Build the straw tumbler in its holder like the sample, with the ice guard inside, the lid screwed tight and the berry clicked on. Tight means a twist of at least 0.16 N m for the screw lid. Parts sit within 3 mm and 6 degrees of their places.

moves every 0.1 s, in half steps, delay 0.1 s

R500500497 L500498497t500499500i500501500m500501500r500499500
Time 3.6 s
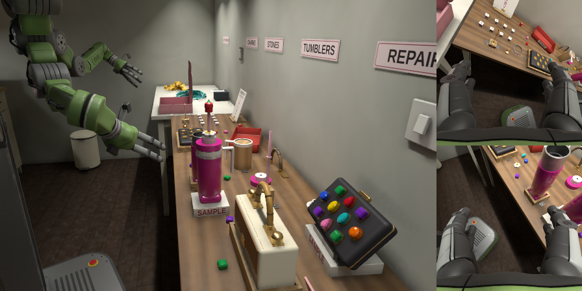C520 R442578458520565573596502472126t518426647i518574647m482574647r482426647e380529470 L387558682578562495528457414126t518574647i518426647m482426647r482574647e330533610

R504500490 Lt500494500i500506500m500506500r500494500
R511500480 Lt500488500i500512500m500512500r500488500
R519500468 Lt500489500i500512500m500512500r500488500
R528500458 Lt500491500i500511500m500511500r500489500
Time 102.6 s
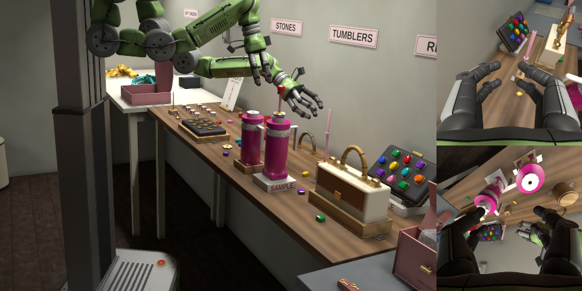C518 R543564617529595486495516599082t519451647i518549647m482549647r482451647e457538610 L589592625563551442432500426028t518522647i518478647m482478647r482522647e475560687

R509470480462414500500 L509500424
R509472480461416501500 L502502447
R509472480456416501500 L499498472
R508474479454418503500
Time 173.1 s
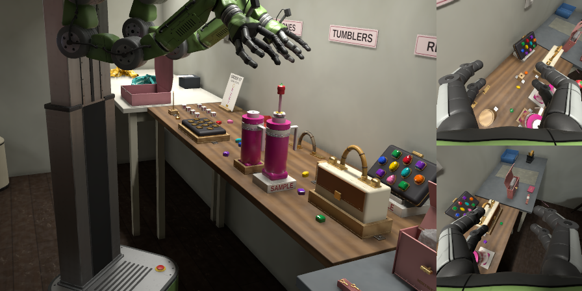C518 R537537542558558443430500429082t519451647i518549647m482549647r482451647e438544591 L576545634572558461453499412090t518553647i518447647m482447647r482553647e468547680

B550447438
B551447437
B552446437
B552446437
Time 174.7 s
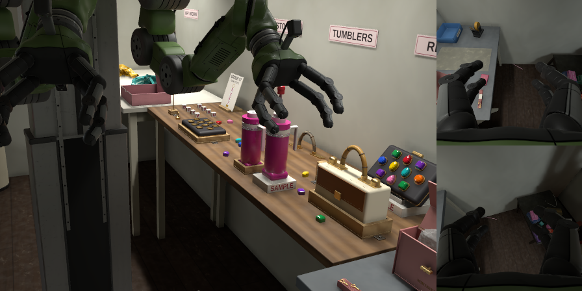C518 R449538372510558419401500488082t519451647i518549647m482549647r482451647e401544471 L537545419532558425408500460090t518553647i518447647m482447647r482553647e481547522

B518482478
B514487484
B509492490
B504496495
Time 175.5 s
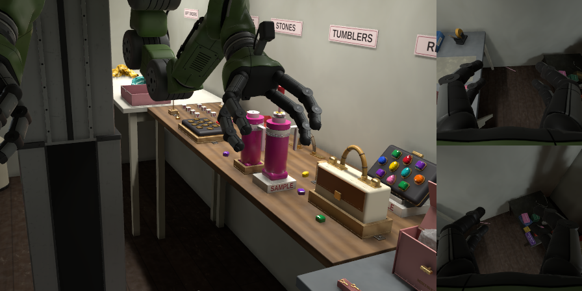C518 R436537361504558419400500495082t519451647i518549647m482549647r482451647e395544463 L526545402527558423406500466090t518553647i518447647m482447647r482553647e477547510

hold
hold
hold
hold
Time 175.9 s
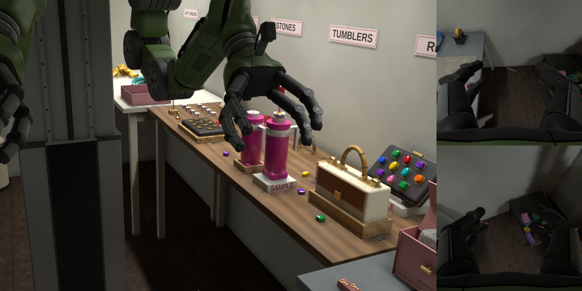C518 R436538360504558419400500495082t519451647i518549647m482549647r482451647e396544463 L526545402527558423406500466090t518553647i518447647m482447647r482553647e478547509

hold
hold
hold
R498504501 L498504501
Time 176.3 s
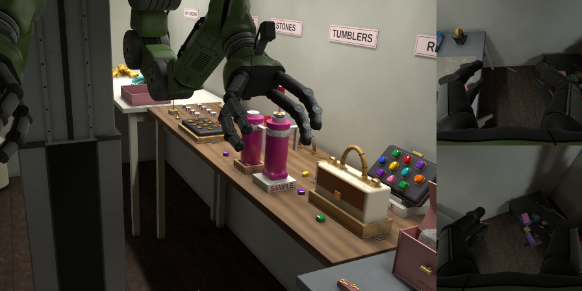C518 R436537360504558419400500495082t519451647i518549647m482549647r482451647e395544463 L526545402527558423406500466090t518553647i518447647m482447647r482553647e477547509

R498512501e501512497 L498510501e501512497
R498518501e501520497 L498518501e501520497
R498522501e501526497 L498524501e501526497
R499528503e501530497 L499528503e501530497
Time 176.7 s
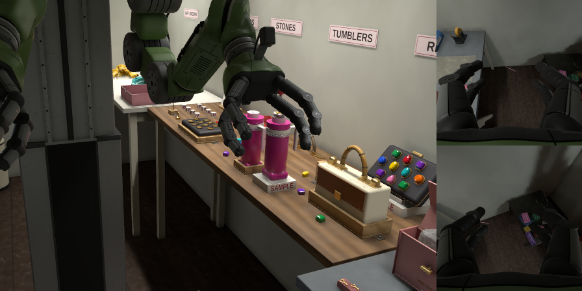C518 R436540360504558419400500495082t519451647i518549647m482549647r482451647e395546463 L526547402527558423406500466090t518553647i518447647m482447647r482553647e477549509

R499536503e502538499 L499536503e502538499
R499542503e500542500 L499542503e500542500
R498546501e498544501 L498546501e500544500
R497550502e498546501 L498550501e498546501
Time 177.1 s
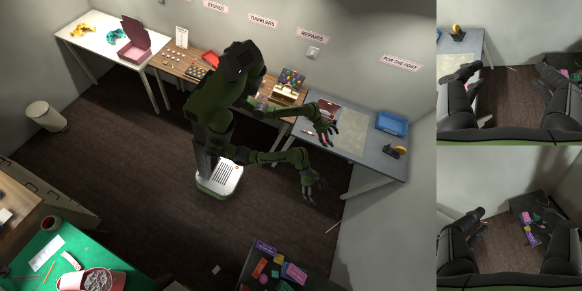C562 R633748310553558438424500435082t519451647i518549647m482549647r482451647e537754367 L679755398569558456446500416090t518553647i518447647m482447647r482553647e574757453

R496548500e500546500 L496546500e500546500
R498544502e502546500 L496544502e500544500
R498540502e502542498 L498540502e502542500
R498540502e502542500 L498540502e502542498
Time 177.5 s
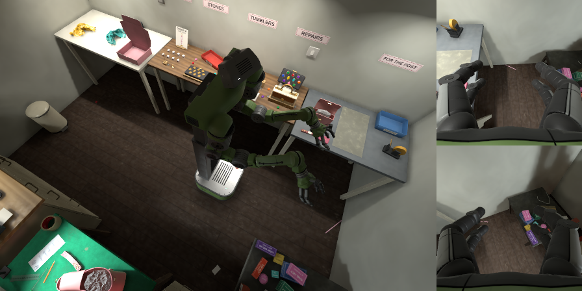C562 R633760310553558438424500435082t519451647i518549647m482549647r482451647e537766367 L678767398569558456446500416090t518553647i518447647m482447647r482553647e573769453

R498540500e502542498 L498538500e502542498
R498542500e502542500 L498542500e502544498
R498542500e500542500 L498542500e502544500
R498540502e502542500 L498540502e502542500
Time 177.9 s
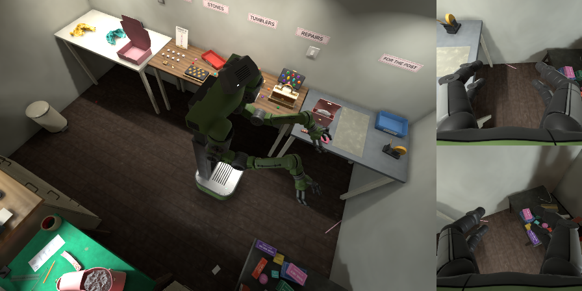C562 R633767310553558438424500435082t519451647i518549647m482549647r482451647e537773367 L678775398569558456446500416090t518553647i518447647m482447647r482553647e574776453

R498542502e502544500 L498540502e502542500
R498540502e502544500 L498540502e502542500
R496544500e500544500 L498544500e502544500
R498540500e502542500 L498542500e502542498
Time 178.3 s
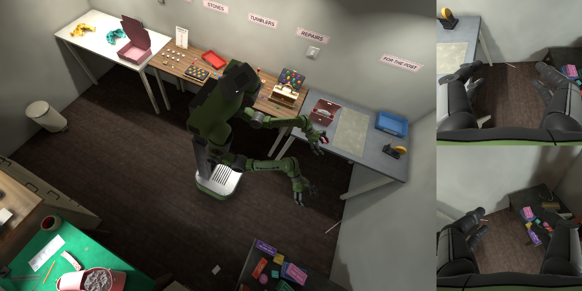C562 R633777310553558438424500435082t519451647i518549647m482549647r482451647e537782367 L678784398569558456446500416090t518553647i518447647m482447647r482553647e574785453

R498540500e502542500 L498540500e502542498
R498538502e502540500 L498538502e502540498
R498540502e502540500 L498538502e502540500
R498538502e502540500 L498538502e502540500
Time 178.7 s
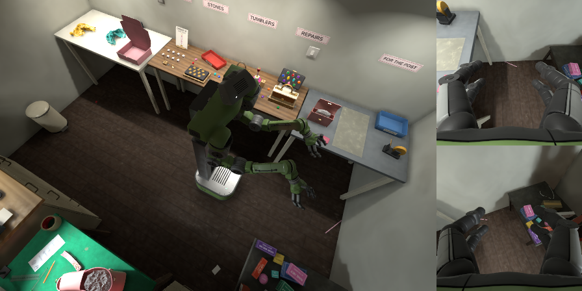C562 R633787310553558438424500435082t519451647i518549647m482549647r482451647e537793367 L678794398569558456446500416090t518553647i518447647m482447647r482553647e574796453

R498538500e502540500 L498538500e502540498
R498538500e502540500 L498538500e502540498
R498538500e502540500 L498538500e502540500
R498538502e502540500 L498540502e500540500
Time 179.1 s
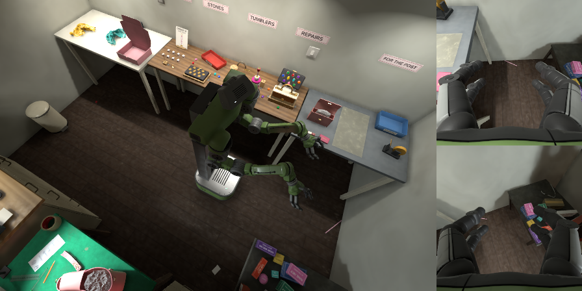C562 R633794310553558438424500435082t519451647i518549647m482549647r482451647e537799367 L678801398569558456446500416090t518553647i518447647m482447647r482553647e574802453

R498538502e500540500 L498538502e500540500
R498538500e500540500 L498538502e502538500
R498538500e500538500 L498536500e502538498
R498536500e502538500 L498536500e502538498
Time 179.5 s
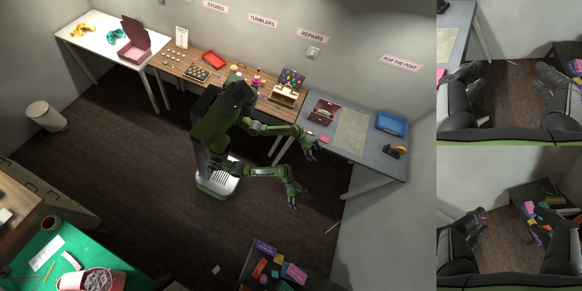C562 R633803310553558438424500435082t519451647i518549647m482549647r482451647e537808367 L678810398569558456446500416090t518553647i518447647m482447647r482553647e574811453

R498540502e500540500 L498538500e500540500
R498538502e500540500 L498538500e500540500
R498534500e502538500 L498536500e502538500
R498534500e502538498 L498536502e502538500
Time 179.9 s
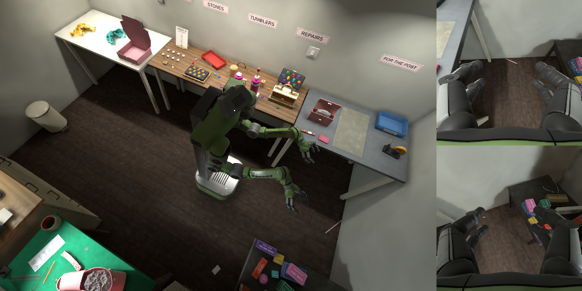C562 R633812310553558438424500435082t519451647i518549647m482549647r482451647e537818367 L678819398569558456446500416090t518553647i518447647m482447647r482553647e574821453

R498538500e500538500 L498538502e500538500
R498536502e500536500 L498534502e502536500
R498534502e502536500 L498532500e502536498
R498536500e502538500 L498536500e502538498
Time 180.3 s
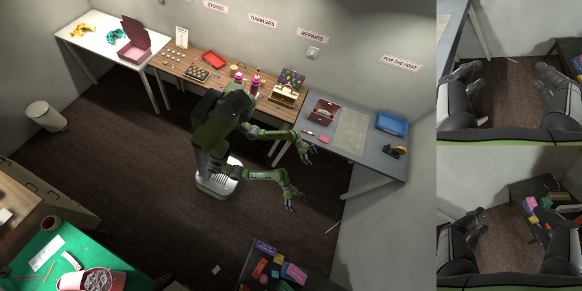C562 R633819310553558438424500435082t519451647i518549647m482549647r482451647e537824367 L678826398569558456446500416090t518553647i518447647m482447647r482553647e574827453

R498538500e502538500 L498538500e500538500
R498536500e500536500 L498536500e500536500
R498532502e502534500 L498532502e502534500
R498532502e502534500 L498534502e502536500
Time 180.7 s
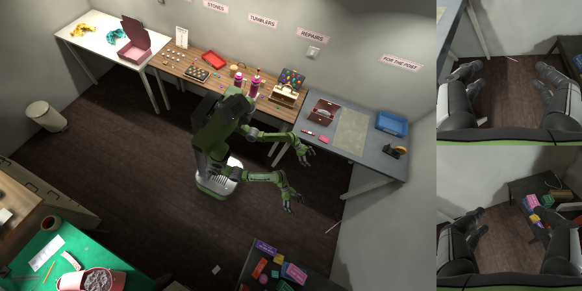C562 R633827310553558438424500435082t519451647i518549647m482549647r482451647e537832367 L678834398569558456446500416090t518553647i518447647m482447647r482553647e574835453

R498534500e502536500 L498534500e502536500
R498532500e502534498 L498532500e502534498
R498526500e504530498 L500526500e504530498
R498518502e504526498 L500518502e506528497
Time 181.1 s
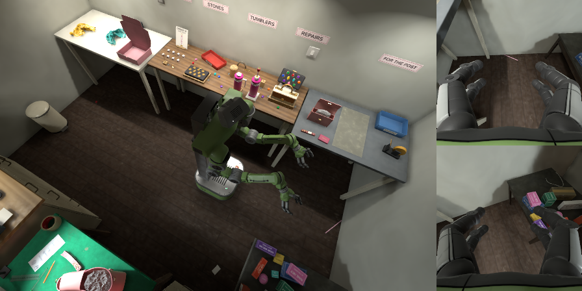C562 R633834310553558438424500435082t519451647i518549647m482549647r482451647e537839367 L678841398569558456446500416090t518553647i518447647m482447647r482553647e574843453

R498512500e504516498 L498512502e504518498
Re502506498 Le502508498
hold
R498500502
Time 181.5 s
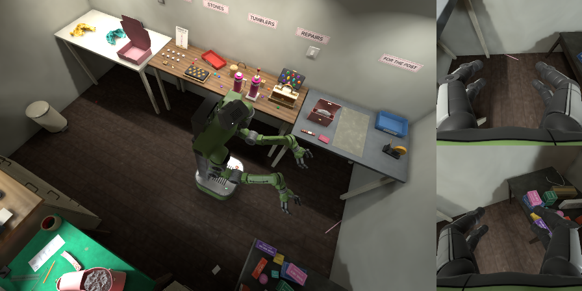C562 R633837310553558438424500435082t519451647i518549647m482549647r482451647e538843366 L678844398569558456446500416090t518553647i518447647m482447647r482553647e574847453

hold
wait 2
R498502500e502504500 L498502500e500500500
R498506500e502508500 L498506500e502508498
R498514500e502514500 L498514500e502516498
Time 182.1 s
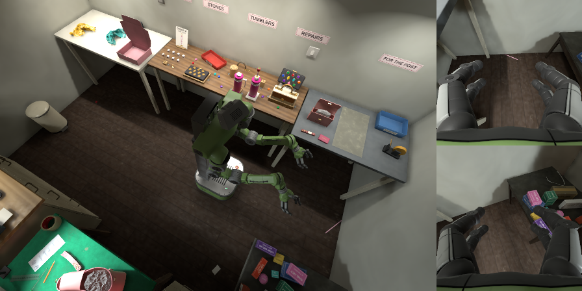C562 R633838310553558438424500435082t519451647i518549647m482549647r482451647e538844366 L678845398569558456446500416090t518553647i518447647m482447647r482553647e574847453

R498522500e502522500 L498520500e500522500
R500528500e502528500 L498528500e500526500
R500532502e500532500 L500534502e500530500
R498538502e498536502 L500540502e498534502
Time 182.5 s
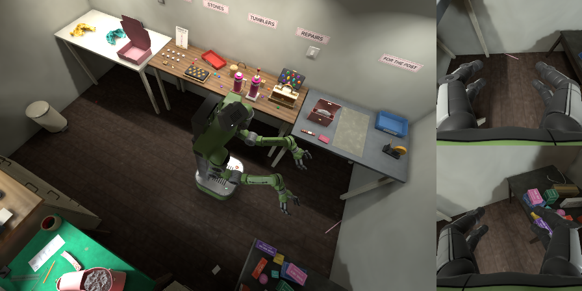C562 R633843310553558438424500435082t519451647i518549647m482549647r482451647e538848366 L678850398569558456446500416090t518553647i518447647m482447647r482553647e574851453

R498538500e498536500 L498538502e498536500
R498538500e500536500 L498536500e500536500
R498534500e500534500 L498534500e500534500
R498532502e500532500 L498532500e500532500
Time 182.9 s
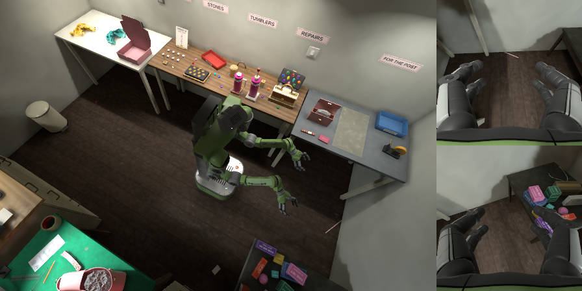C562 R633851310553558438424500435082t519451647i518549647m482549647r482451647e537855367 L678858398569558456446500416090t518553647i518447647m482447647r482553647e574858453

R498530502e502530500 L498528502e502532500
R498530502e502532500 L498528502e502532498
R498530500e502534498 L500532500e502532500
R498532500e502534500 L500534500e500532500
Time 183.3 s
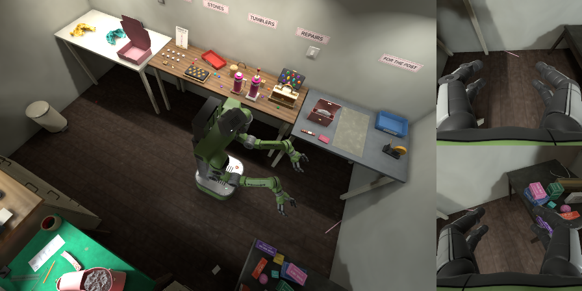C562 R633858310553558438424500435082t519451647i518549647m482549647r482451647e537862367 L678865398569558456446500416090t518553647i518447647m482447647r482553647e574865453

R498530500e502532500 L498530500e502532500
R500530500e500532500 L498530502e502534500
R500532500e500532500 L498532500e500534500
R498532500e500532500 L498532500e500532500
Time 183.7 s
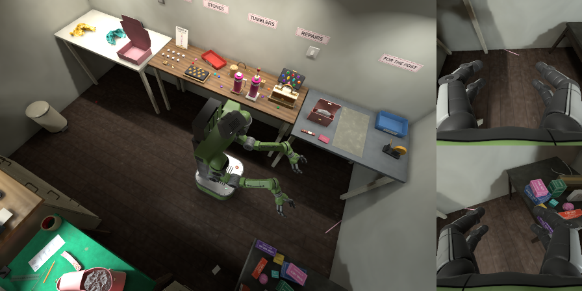C562 R633865310553558438424500435082t519451647i518549647m482549647r482451647e537869367 L678872398569558456446500416090t518553647i518447647m482447647r482553647e574872453

R498530502e500532500 L498530500e500530500
R498530502e500532500 L498528502e502530500
R498530502e502532500 L500530502e502532500
R498530500e502532500 L500530500e502532498
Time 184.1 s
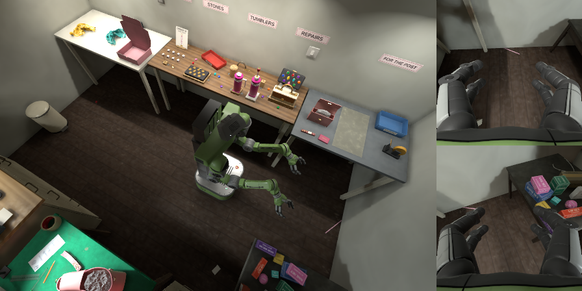C562 R633872310553558438424500435082t519451647i518549647m482549647r482451647e537878367 L678880398569558456446500416090t518553647i518447647m482447647r482553647e574881453

R500530500e502530500 L498530500e502532498
R500530500e502530500 L498530500e500532500
R498530500e500532500 L498530500e500530500
R498526500e502530500 L498526500e502530500
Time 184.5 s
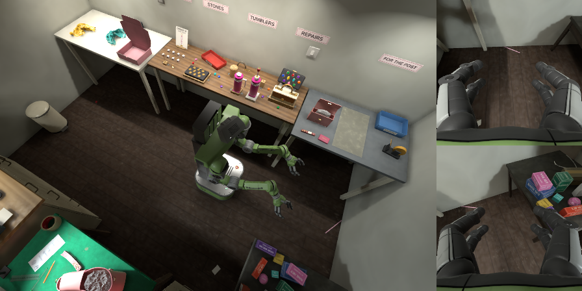C562 R633878310553558438424500435082t519451647i518549647m482549647r482451647e537882367 L678886398569558456446500416090t518553647i518447647m482447647r482553647e574886453

R498528500e502530500 L498528500e502530500
R498530502e500530500 L500530502e502532498
R498532502e500532500 L500532502e500532500
R500530500e502532500 L498530500e500530500
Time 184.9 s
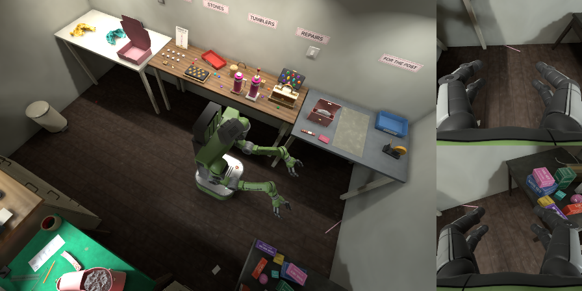C562 R633885310553558438424500435082t519451647i518549647m482549647r482451647e537889367 L678892398569558456446500416090t518553647i518447647m482447647r482553647e574892453

R500526500e502530498 L498526500e502530498
R498528500e502530500 L498528500e502530500
R498530500e500530500 L500530502e502532498
R498532500e500530500 L500530500e502532498
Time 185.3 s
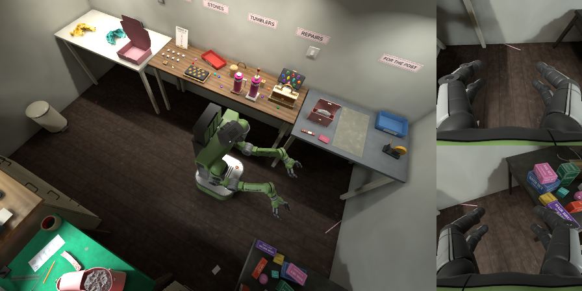C562 R633891310553558438424500435082t519451647i518549647m482549647r482451647e537896367 L678899398569558456446500416090t518553647i518447647m482447647r482553647e574899453

R500530500e500532500 L498530500e500530500
R500526502e502530500 L498526500e500528500
R498526502e500528500 L498526502e502530498
R498528500e500530500 L500528502e502530498
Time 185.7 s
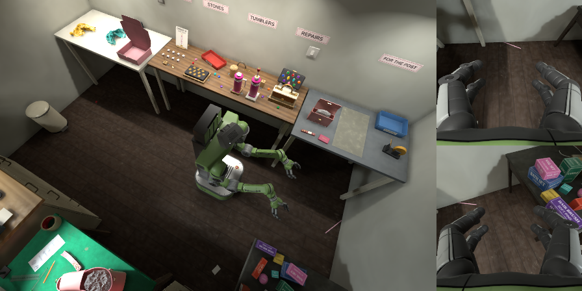C562 R633898310553558438424500435082t519451647i518549647m482549647r482451647e537903367 L678906398569558456446500416090t518553647i518447647m482447647r482553647e574907453

R498532500e500532500 L500530500e500530500
R500530500e500530500 L498530500e500530500
R500528500e500530500 L498530500e500530500
R498524500e502528500 L498526500e502528498
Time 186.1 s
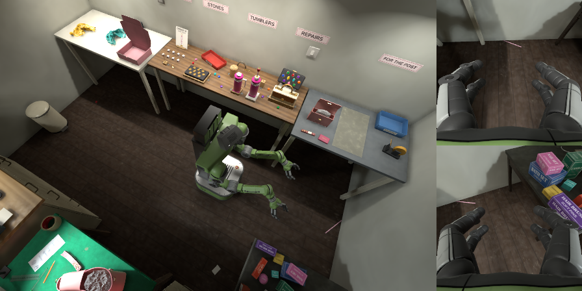C562 R633904310553558438424500435082t519451647i518549647m482549647r482451647e537908367 L678912398569558456446500416090t518553647i518447647m482447647r482553647e574912453

R498526502e502528500 L500524500e502528498
R498526502e502530498 L500526500e502528498
R500532500e502532498 L500532502e500530500
R500530500e502530498 L498530502e500530500
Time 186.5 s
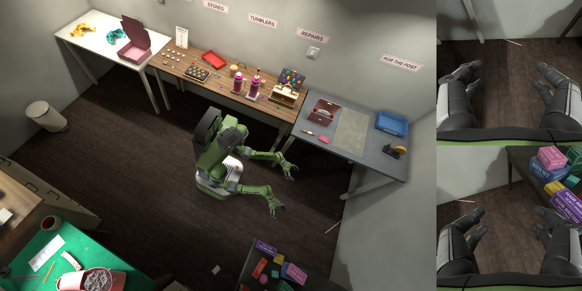C562 R633910310553558438424500435082t519451647i518549647m482549647r482451647e537915367 L678917398569558456446500416090t518553647i518447647m482447647r482553647e574918453

R498528500e500528500 L498528500e502530498
R498526500e500528500 L498528500e502530498
R498528500e502530498 L498526500e502528498
R500528500e502530500 L500528500e502530498
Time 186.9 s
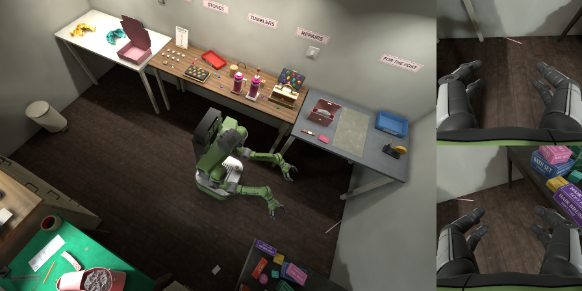C562 R633916310553558438424500435082t519451647i518549647m482549647r482451647e537921367 L678924398569558456446500416090t518553647i518447647m482447647r482553647e574924453

R500528500e502530498 L500528500e502530498
R500530502e500532500 L500530500e500530500
R498530502e500530500 L498528502e500530500
R498528500e500530500 L498530502e500530500
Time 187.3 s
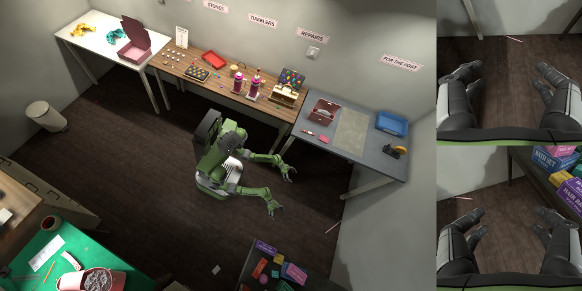C562 R633923310553558438424500435082t519451647i518549647m482549647r482451647e537928367 L678930398569558456446500416090t518553647i518447647m482447647r482553647e574931453

R498528500e502530498 L498528500e500530500
R500528500e500530500 L500528500e502530498
R500528500e500528500 L500528500e502530498
R500528500e500528498 L500528500e500528500
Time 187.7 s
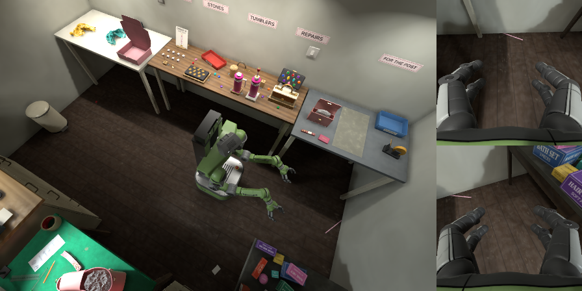C562 R633929310553558438424500435082t519451647i518549647m482549647r482451647e537934367 L678937398569558456446500416090t518553647i518447647m482447647r482553647e574937453

R498526500e502528498 L498524500e500526500
R498522500e502526498 L498522500e502526498
R498518500e502524498 L498520500e502526498
R500514502e504520498 L500514500e504522498
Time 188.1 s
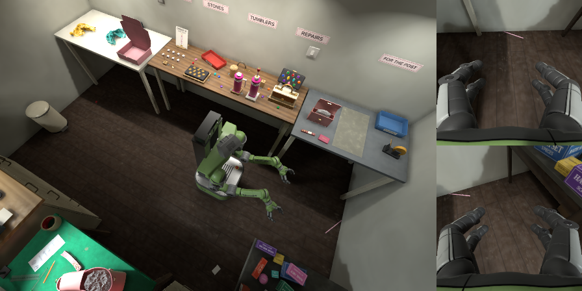C562 R633935310553558438424500435082t519451647i518549647m482549647r482451647e538941366 L678943398569558456446500416090t518553647i518447647m482447647r482553647e574944453

R500508502e504512498 L500506500e504512498
Re500504500 Le500502500
Re500500498 Le500500500
R498500500
